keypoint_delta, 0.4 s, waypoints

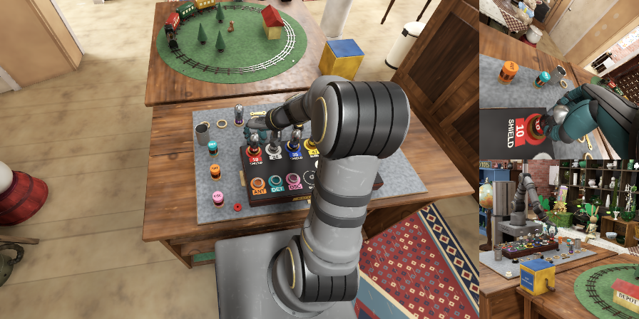R 48 599 476, -3 100 -2, -80 -1 60, 27, tips 13 18 104, 18 58 105, 3 57 105. Base. Head -9 56. Camera 725, 0 83 56, 100 0 0

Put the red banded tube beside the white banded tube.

R500509500489500508513500490t501513498i500492498m500495498 B500500500
